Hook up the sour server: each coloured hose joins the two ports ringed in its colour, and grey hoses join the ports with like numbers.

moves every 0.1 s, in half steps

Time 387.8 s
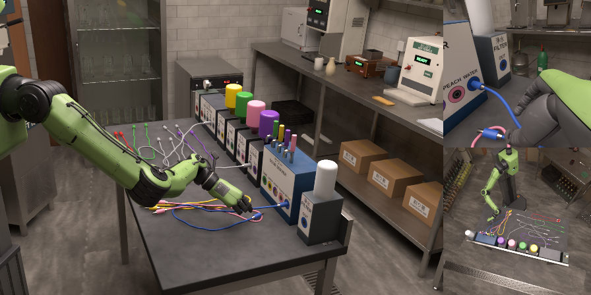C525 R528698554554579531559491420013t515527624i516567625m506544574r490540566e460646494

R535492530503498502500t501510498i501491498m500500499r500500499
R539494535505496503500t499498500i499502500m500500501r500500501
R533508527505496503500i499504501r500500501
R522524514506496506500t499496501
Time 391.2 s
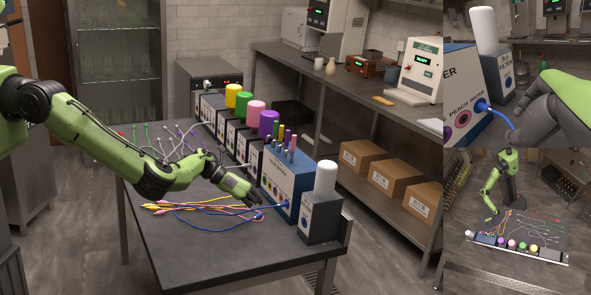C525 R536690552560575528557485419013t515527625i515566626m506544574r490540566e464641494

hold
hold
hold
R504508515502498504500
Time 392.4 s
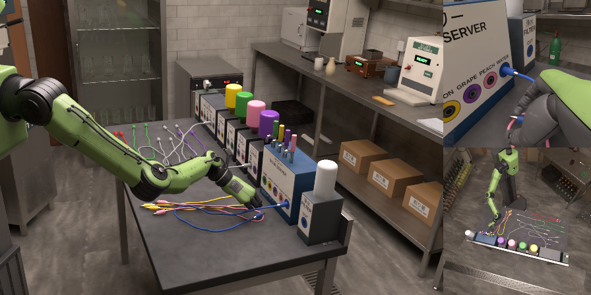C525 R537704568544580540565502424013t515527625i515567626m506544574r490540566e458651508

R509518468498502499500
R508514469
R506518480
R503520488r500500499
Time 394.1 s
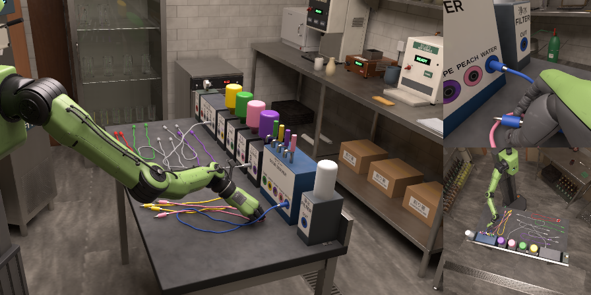C525 R540710561544581539565501424012t515527625i515565625m506543575r490540566e458651507

R505506503
R507504507i499503500m500501499
Rr500501500
Ri499503501
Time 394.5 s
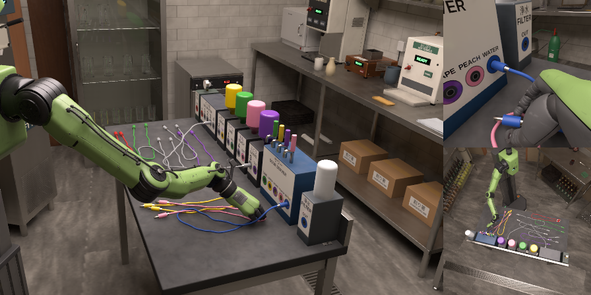C525 R541710562544581539565502424013t515527625i515566625m506544574r490540566e458651508

hold
R503506502
hold
hold
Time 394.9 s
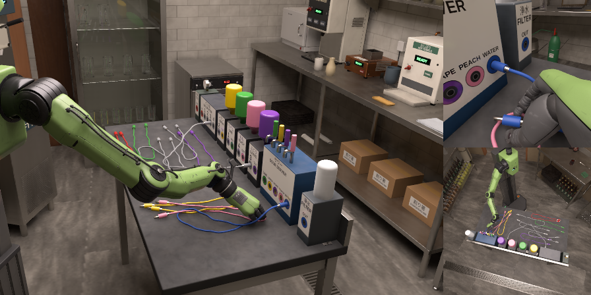C525 R541710562544581539565502424013t515527625i515565625m506544574r490541566e458651508

Rt500506500i500496501r500499500
Ri500496500
Rt500506500i501494500
R502506504t500506500i501492500
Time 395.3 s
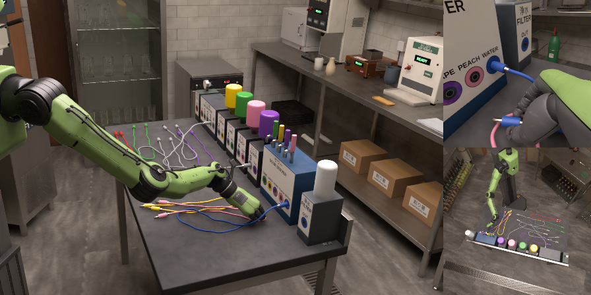C525 R541710561544581539565502424005t515533625i515562626m506544574r490540566e458651508

Rt500506500i500495500
Rt501507498i501493498
Rt501517495i502484494m500500497r500501498
Rt502523492i504477491r500500497
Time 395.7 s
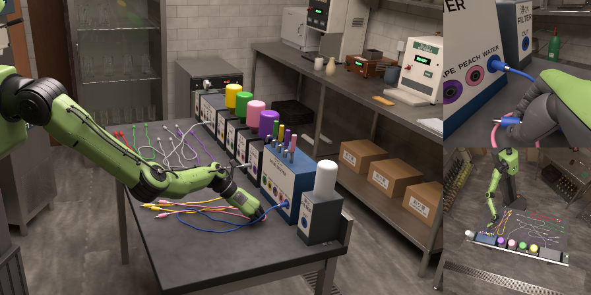C525 R541710562544581539565502424003t515534625i515560626m506544573r490540565e458651508

Rt502524491i504476491m500500497r500500497
Rm500500497r500500497
Rm500500497r500500497
Rm500500497r500500497
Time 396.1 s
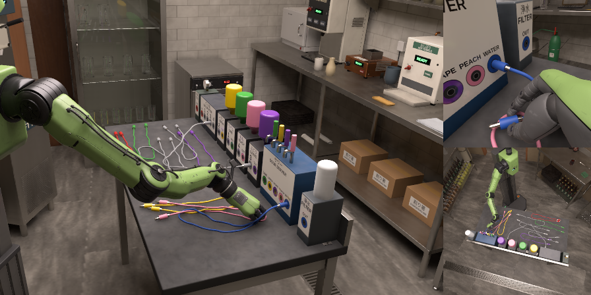C525 R541710562544581540565502424000t514536625i525558627m506544569r490540561e458651508

hold
R500500500i494479491m500500497r500501497
R495482497498500496500
R489460495496502492500i493480491m500500497r500501498
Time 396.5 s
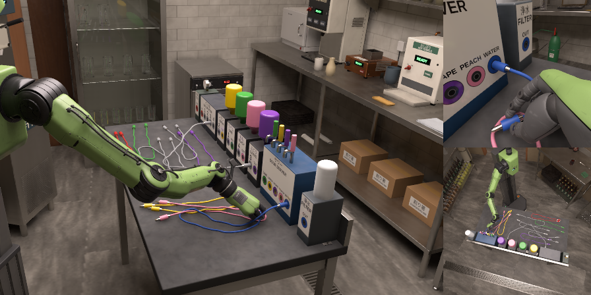C525 R541709562545580539565501424000t512544622i525549624m506544566r490541558e458651507

R481452492494502491500t504510496i494492496m500501498r500501499
R474458492496502492500t504504499r500501499
R479474496t504489505i496509504m500499508r500499507
R491490499498500499500t505493505i497506504m500499511r500498509
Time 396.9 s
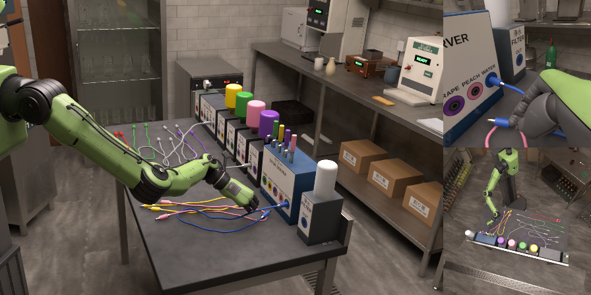C525 R537701560549579536563495423000t509550620i519546622m506545564r490542557e460648500

Rt506495504i498504502r500499508
Rt507498503i499501501
R503500502t507499502
R519498508502500501500t508498501i500502501
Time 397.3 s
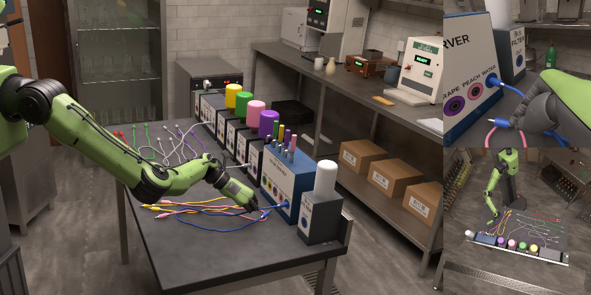C525 R537700560550579536564495423000t508548623i517547624m506544574r490540566e460648501

R531502511503500502500t507498501m500500498r500500498
R523518508502498504500t507501500i500498499
R509530504504498505500t508509498i501491496m500500497r500500497
R502522501t509515495i503485493m500500497r500500497
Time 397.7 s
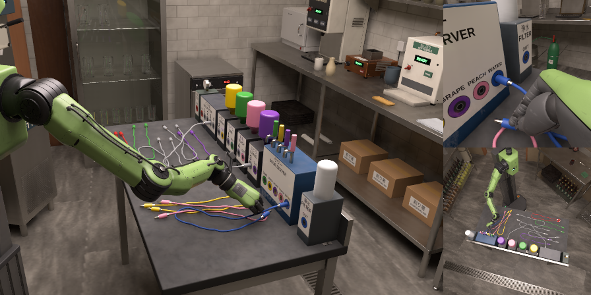C525 R541704562547580538564498423000t508548622i518546624m506544573r490540564e459649505

Rt509516495i503485493m500500497r500500497
Rt509516494m500500497r500500497
Rm500500497r500500497
Ri503485493m500500498
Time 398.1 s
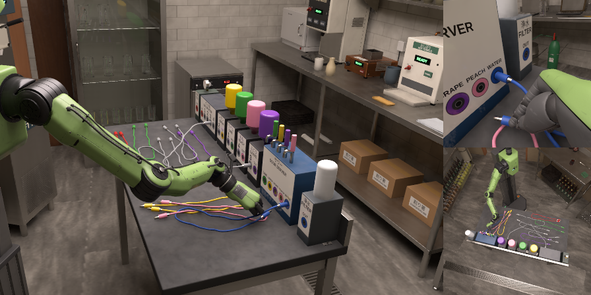C525 R541704562547580538564499424000t507550622i518545624m506546570r490540559e459649506

Rt509510497i502491496
Rt508492502i499507501m500499501r500500503
Rt507476502i497523502m500498503r500499506
Rt507473502i497527502m500498504
Rm500499504r500500504
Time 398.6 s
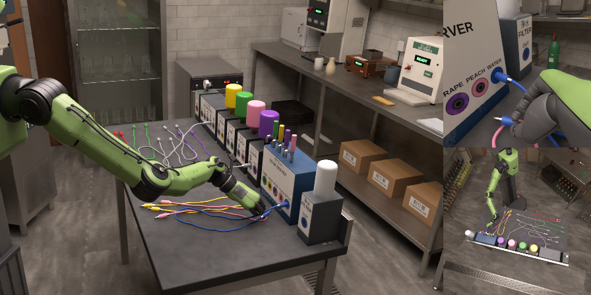C525 R541704562547580538564499423007t513531624i516562625m506544573r490539564e459649506

Ri499510500
hold
Ri499504500m501499500
hold
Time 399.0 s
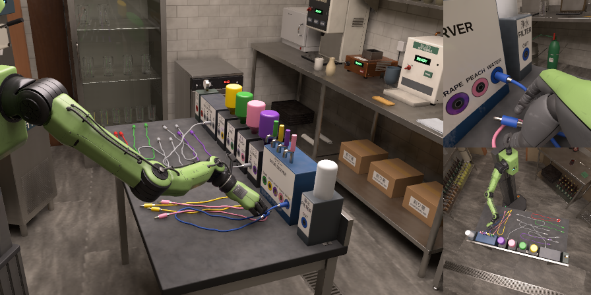C525 R541704562547580538564499423021t515521625i515571625m506544576r490540566e459649506

R500500500m501499499
R498486496497500498500i500504500
R494466491494502494500m500500498
R484456485496504492500
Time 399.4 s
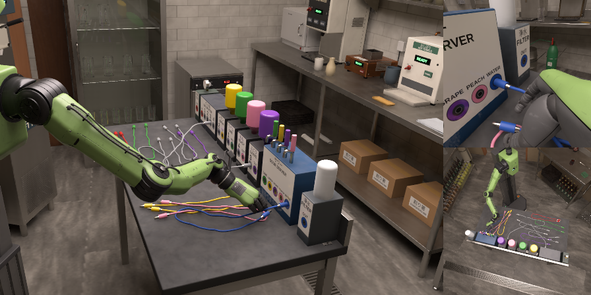C525 R540700561550579535563495423022t515521625i515573625m507543575r490540566e460648504

R472460477495506489500m499500499
R468468472494504491500
R469480475496502492500i500499500
R478490486496502495500i500498500
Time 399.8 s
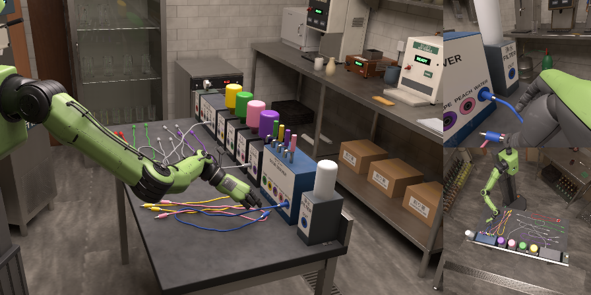C525 R534694555556577531561488421023t515521625i515574625m506543574r490540566e462643495

R492496494
hold
R499502502500500500500
hold
hold
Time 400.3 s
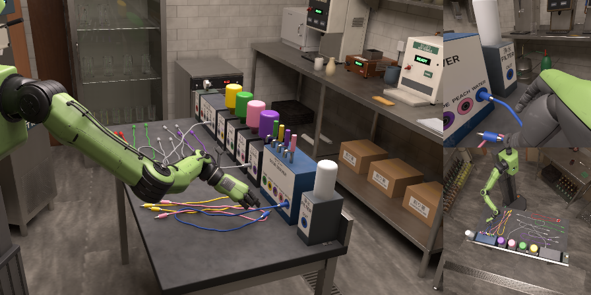C525 R533694555556577531560488421022t515521625i515573625m506543574r490540566e462643495

R501476503498502496500t500501500i500499500
R505454503496502492500t500506499i500495499r500500499
R513458502496500492500t500503500i500497500r499500500
R520480499496496495500t500505499i500495499
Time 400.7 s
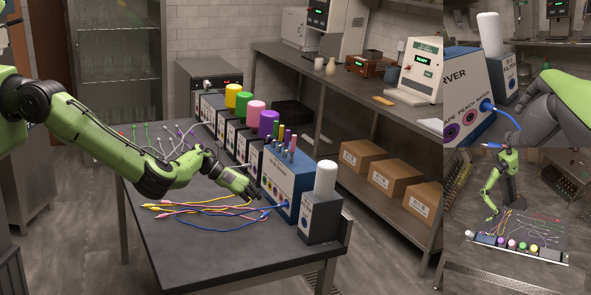C525 R535687555559576528559483421017t515525624i515570625m506543574r490540566e464640495

R519520496499494502500t501511498i501489498m500500497r500501498
R515554496502494508500t500502500i500498500m500501500r501500500
R507562497505494511500t500496501i499503501
R501550498504496508500m500500502
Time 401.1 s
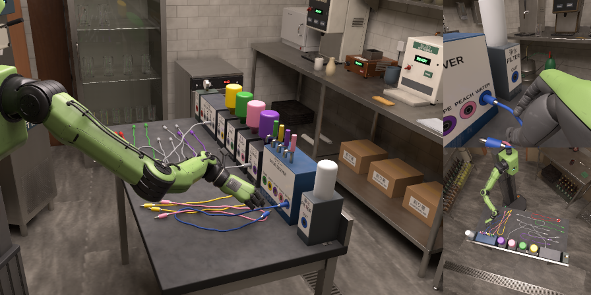C525 R538695555554578532564487424012t515528624i516567625m506544573r490540565e463643495

R498526499
R498508499i500501500
R498502499500500500500i500501500
hold
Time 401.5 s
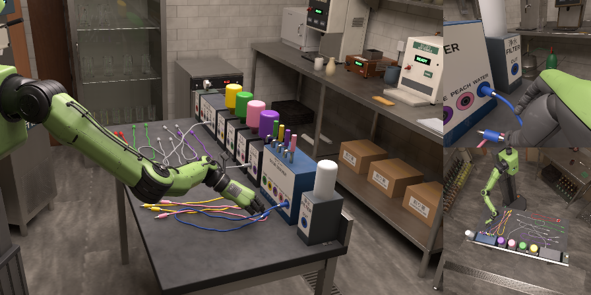C525 R538699554552578533564489424016t515525624i516569625m506543574r490540566e462644496

hold
Ri499501501
R499488502498502499500t500505500i499496500
R501468503496502495500
R501448503497504491500t500505500i500494500
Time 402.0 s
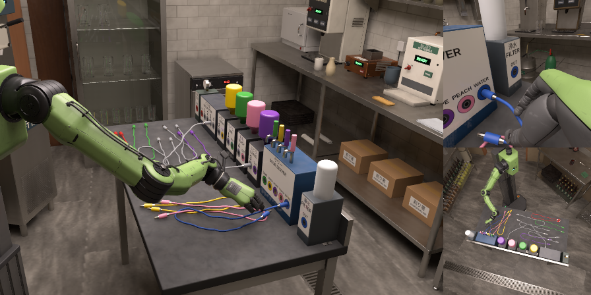C525 R538696554554578532564487424012t515528624i515566625m506543574r490540566e462643495

R496432502496506488500t500504499i501495499
R488424499493506486500t500501500i500498500
R482422498492506487500t501505499i501494499
R479430496492508487500t500499500i500501500
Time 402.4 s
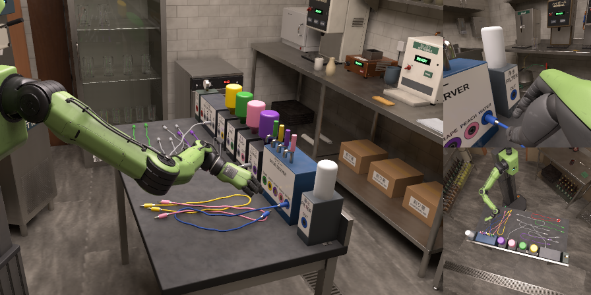C525 R536680554563574525558477422006t515532624i516562625m506543574r491540566e466636494

R477440495493506488500t500499500i500501500
R483460496496504492500
R492482497498502496500
hold
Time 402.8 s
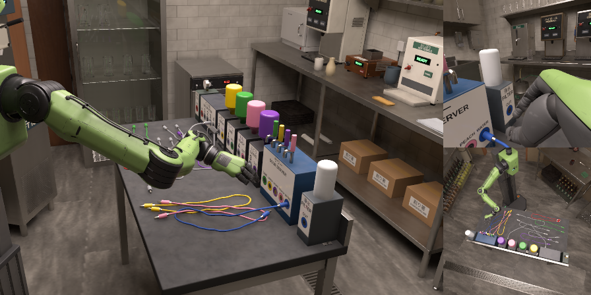C525 R533671553568571521554471421007t515531624i516562625m506543574r490540566e468632494

hold
R500500500
Rt499499501i499503501
Rt499490502i498513502
Rt500478502i499524502
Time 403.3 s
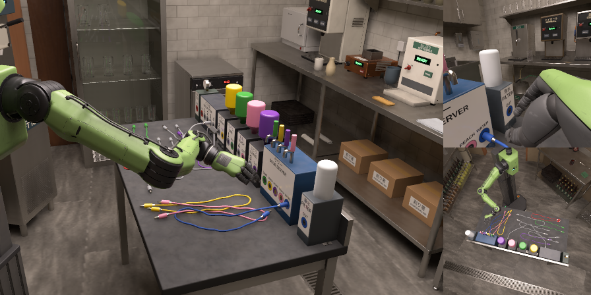C525 R533671553568570521554471421017t514525626i514571627m506543574r490540566e469631493

Rt500466500i499534499
Rt501471498i500527497
Rt500479496i501518496
hold
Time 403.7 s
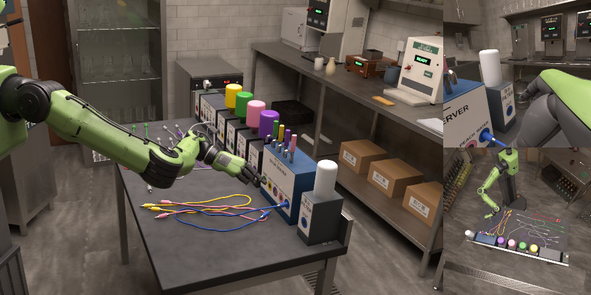C525 R533671553568570521554471421066t515491624i515602625m506543574r491540566e468631493

hold
hold
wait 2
Rt500514501i500492501
Rt501516500i500488501
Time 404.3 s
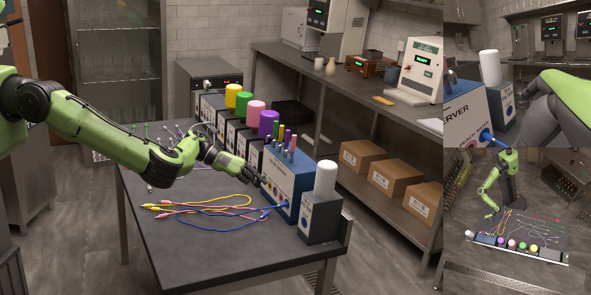C525 R533671553568570521554471421066t515492624i515601625m506543574r490540566e468632493

Rt500515496i500489500
Rt500512489i500494498
Rt501512484i500492488
Rt501510487i501489482
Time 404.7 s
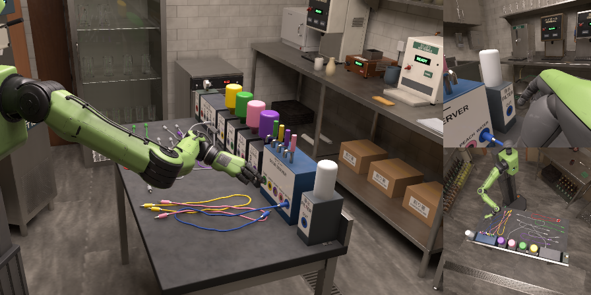C525 R533671553568570521554471421037t516512614i515586623m506543574r490540566e468632493

Rt501512493i501490485
Rt501510498i501490493
Rt501511500i501490499
Rt501507500i502488500
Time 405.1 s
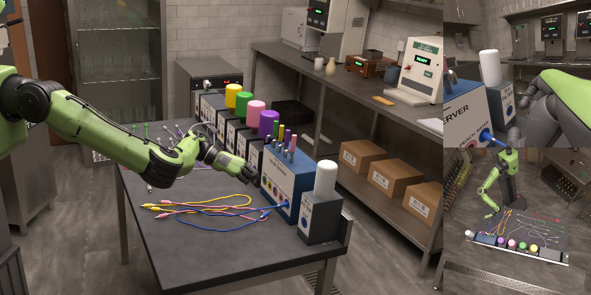C525 R533671553568570521554471421017t517525607i517572608m506543574r491540566e468632493

Ri501495500
Rt500502500i500495500
Rt500498500
Rt500500499
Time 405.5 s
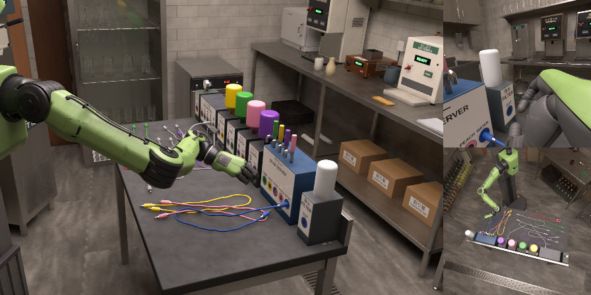C525 R533671553568570521554471421009t518530607i517564608m506543574r490540566e468632493

Rt500498499
Rt500503498i501495498m500500499r500500499
Rt500501500i501498499m500501500r499500500
Rt500506499i501495498m500500498r500501498
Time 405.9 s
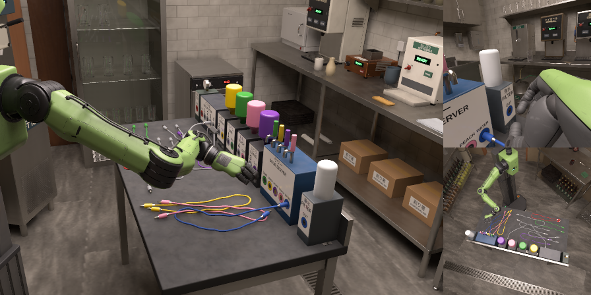C525 R533671553568570521554471421007t518530605i518561607m506543573r490540565e468632493

Rt500500501i499502501m500500501r500500501
Ri499503501
Rt500498501
B504500500
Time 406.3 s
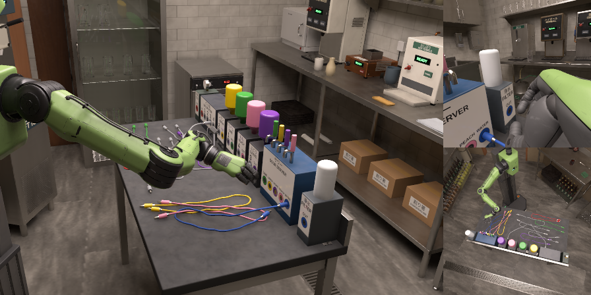C525 R533671553568570521554471421007t518531606i518563608m506543574r490540566e468632493

B517500499
B532500499
B540500499
B538500499
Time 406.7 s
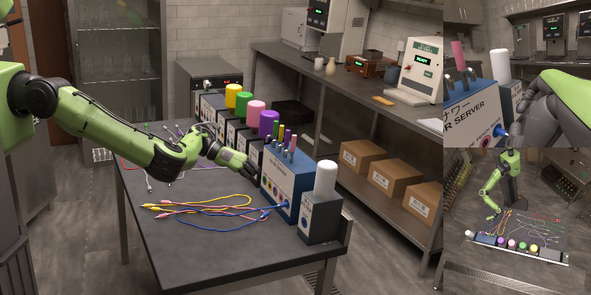C525 R535671564568570521554471421007t518531606i518563608m506543574r490540566e471632504

B526500499
hold
hold
hold
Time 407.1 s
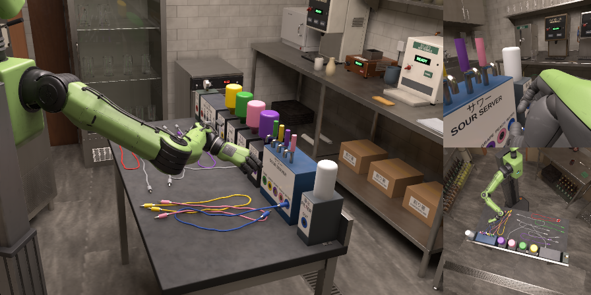C525 R537671570568571520554471421008t518531606i518563608m506543574r490540566e472632511

hold
hold
hold
hold
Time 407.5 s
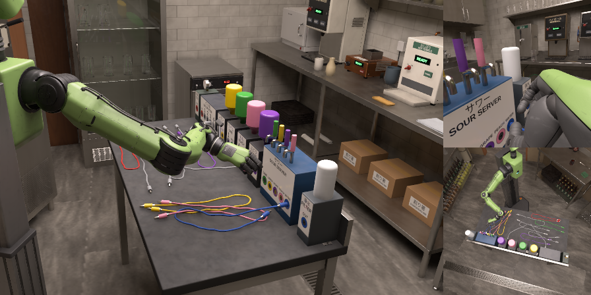C525 R537671571568571520554471421008t518531606i518563608m506543574r490540566e472632511

hold
hold
hold
R499502502
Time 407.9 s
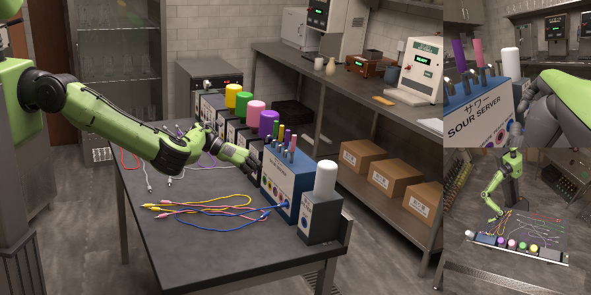C525 R537671570568571520554471421008t518531606i518563608m506543574r490540566e472632511

R500512500e500514500
R498530499e500530500
R500544500e500542500
R501546503e500544500
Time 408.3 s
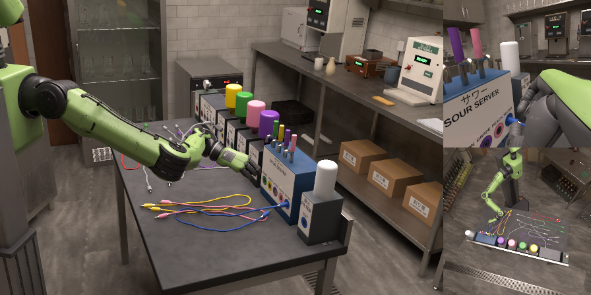C525 R536675570568571521554471421008t518531606i518563608m506543574r490540566e472637510

R501540503e502544501
R499528502e502532501
hold
hold
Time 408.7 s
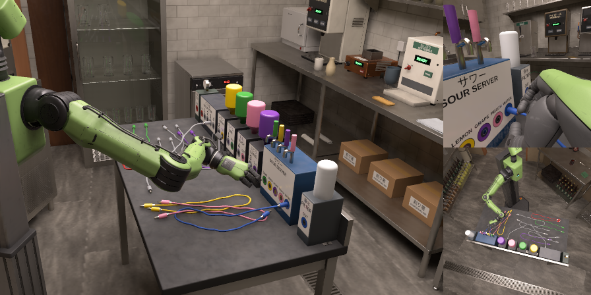C525 R537683570568570520554471421008t518531606i518563608m506543574r490540566e472644511

hold
hold
R501502498500502500500
R502506497503508502500
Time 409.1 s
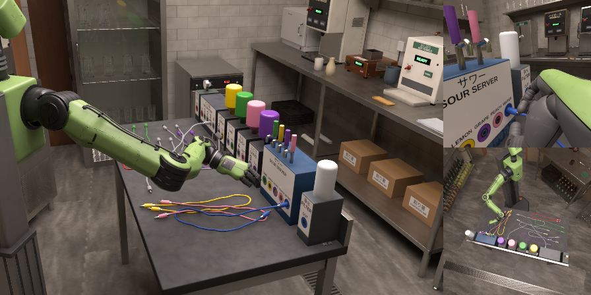C525 R537683570568571520554471421008t518531606i518563608m506543574r490540566e472644511

R502508494507516504500
R502514494510524507500
R501520496511528509500
R497524498510530514500
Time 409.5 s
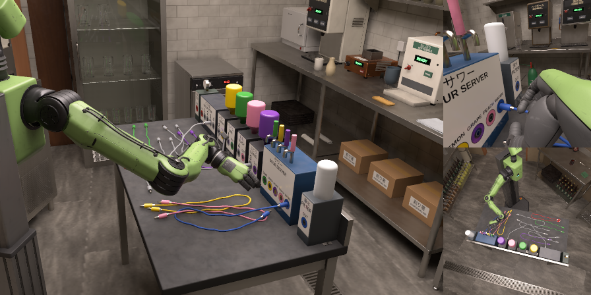C525 R537686569567573514541480411008t518531606i518563608m506543574r490540566e470650516

R494526501509530516500
R489530505508528517500
R486532510507528519500
R487530513506524521500
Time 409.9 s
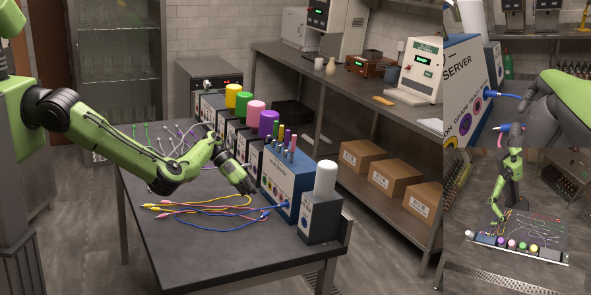C525 R535693569559581505523490403008t518531606i518563608m506543574r490540566e467657527

R487526513504520519500
R489522509502516516500
R491518506501512513500
R493510503500506507500
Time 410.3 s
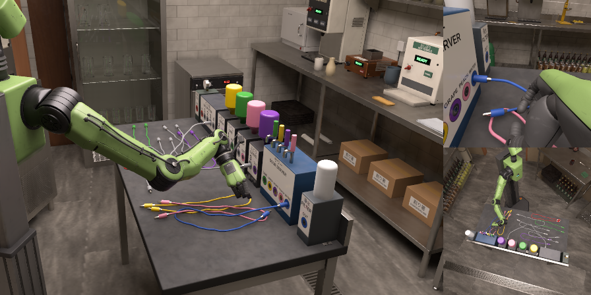C525 R532698571548588500511494401008t518531606i518563608m506543574r490540566e465659536

R497502501501502503500
hold
R500498500500500500500
R503502499
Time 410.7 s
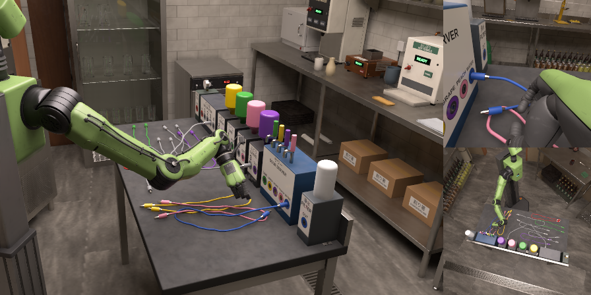C525 R532699572547588500510494401008t518531606i518563608m506543574r490540566e464659537

R515512503502496501500
R528522504503492502500
R534532503504490505500
R534536503504488505500
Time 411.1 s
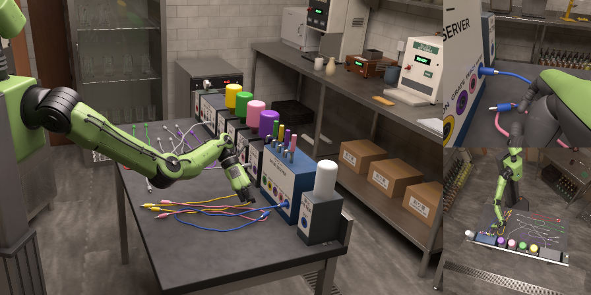C525 R536702572546589503514496401008t518531606i518563608m506543574r490540566e465658539

R529538503505490503500
R522536503506492502500
R516532501503494502500
R510528499503494502500
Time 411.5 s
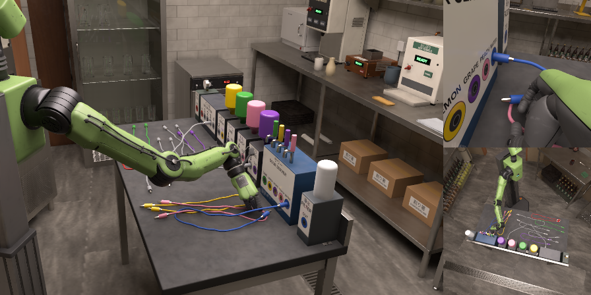C525 R542711573542590509521500402008t518531606i518563608m506543574r490540566e464658542

R504522501
R500518500503498499500
R500510500
hold
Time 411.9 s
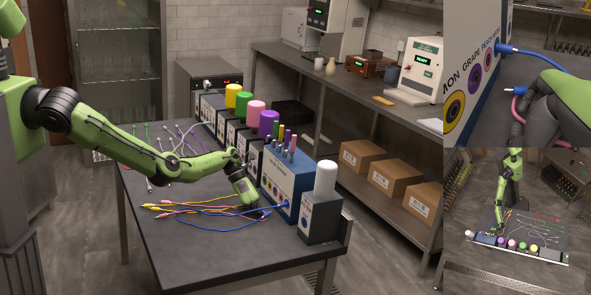C525 R543715573542590512523502403007t518531606i518563608m506543574r490540566e463659542

hold
hold
R500502500
R500504500
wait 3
Rt500505500i501496501
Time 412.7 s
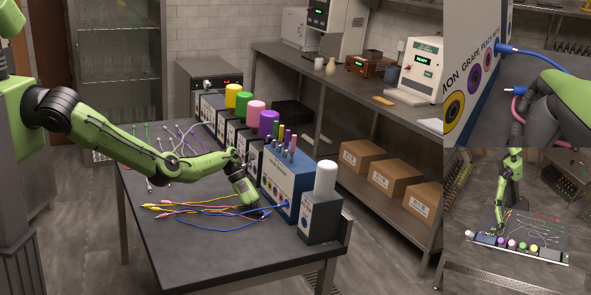C525 R543715573542590512523502403007t518531606i518563607m506543574r490540566e463659542

hold
Ri500496500
Ri500495500
Rt500501500i500495500
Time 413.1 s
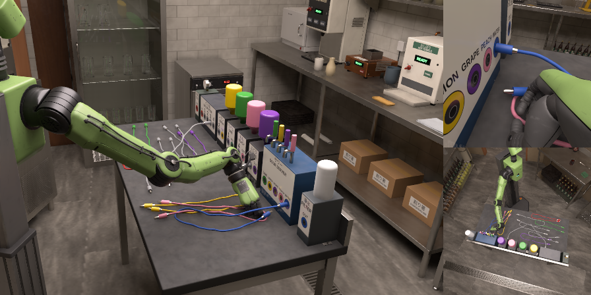C525 R543715572542590512523502403000t518536606i519558607m506543574r490540566e463659542

Rt499502500
Ri501496500
Rt500503500i501495500
R500504500t500504500
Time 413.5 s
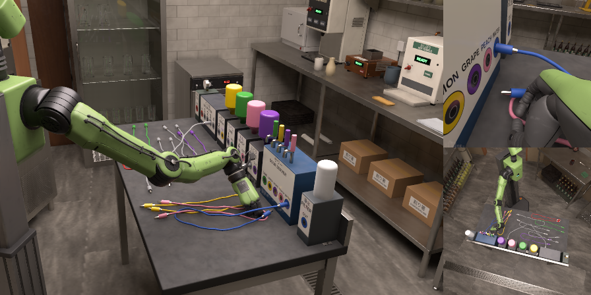C525 R543715572542590512523502403000t518536607i519554608m506543574r490540566e463659542

Rt500500499i500499499
Rt500503498i500496498m500500499r500500499
Rt500504497i500495497m500500497r500500497
hold
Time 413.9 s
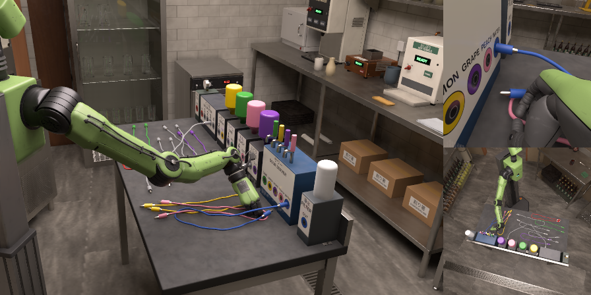C525 R543715572542590512523502403000t518536606i519553608m506543573r490540565e463659542

Rm500500497r500500497
Rm500500497r500500497
Rm500500497r500500497
Ri501496498m500500497r500500497
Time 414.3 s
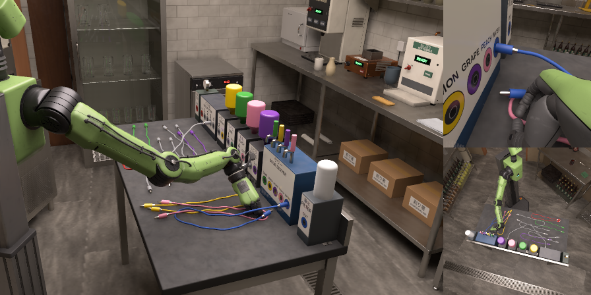C525 R543715572542590512523502403000t518536606i519553608m506543569r490540561e463659542

R499502502m500500497
Rm500500497r500501498
Rm500501498
R500500500m500501498r500501499
